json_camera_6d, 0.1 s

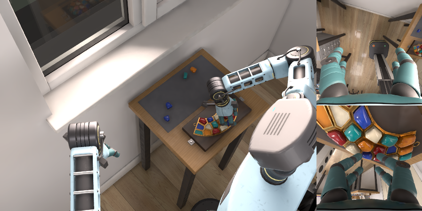R 301 52 1481, 39 52 76, 21 -86 47, 30, tips 19 -23 131, 19 24 131, -19 22 131, -19 -23 131. L -175 179 1016, -2 49 87, 58 -71 41, 112, tips 19 66 131, 19 -66 131, -19 -66 131, -19 66 131. Base. Camera 1366, 2 -49 -87
{"right": {"position": [0.301, 0.052, 1.481], "rotation": [-0.899, 0.023, 0.437, 0.208, -0.856, 0.473], "gripper": 0.030, "thumb": [0.019, -0.023, 0.131], "index": [0.019, 0.024, 0.131], "middle": [-0.019, 0.022, 0.131], "ring": [-0.019, -0.023, 0.131]}, "left": {"position": [-0.175, 0.179, 1.016], "rotation": [-0.815, -0.512, 0.273, 0.580, -0.706, 0.407], "gripper": 0.112, "thumb": [0.019, 0.066, 0.131], "index": [0.019, -0.066, 0.131], "middle": [-0.019, -0.066, 0.131], "ring": [-0.019, 0.066, 0.131]}, "base": [0.000, 0.000, 0.000]}

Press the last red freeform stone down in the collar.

{"right": {"position": [0.292, 0.048, 1.475], "rotation": [-0.907, 0.069, 0.415, 0.156, -0.860, 0.485], "gripper": 0.031, "thumb": [0.019, -0.025, 0.131], "index": [0.019, 0.024, 0.132], "middle": [-0.019, 0.024, 0.131], "ring": [-0.019, -0.024, 0.131]}, "left": {"position": [-0.175, 0.179, 1.016], "rotation": [-0.815, -0.511, 0.273, 0.580, -0.706, 0.407], "gripper": 0.112, "thumb": [0.019, 0.066, 0.131], "index": [0.019, -0.066, 0.131], "middle": [-0.019, -0.066, 0.131], "ring": [-0.019, 0.066, 0.131]}, "base": [0.000, 0.000, 0.000]}
